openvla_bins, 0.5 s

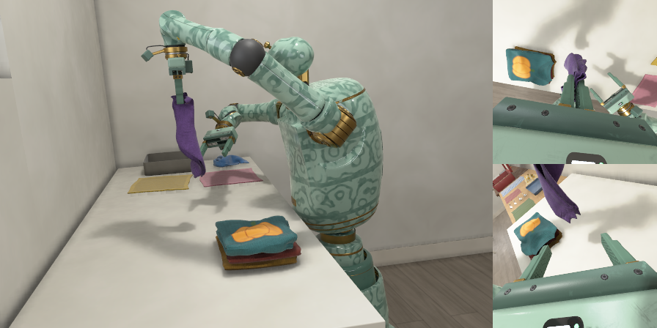R -117 -32 1441, -26 66 -70, -89 12 45, 90. L -197 -191 1257, 6 98 21, -14 -20 97, 5. Base. Camera 1282, -6 -97 -22

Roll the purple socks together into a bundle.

128 128 128 128 128 128 208 126 129 134 131 180 139 0 128 128 128
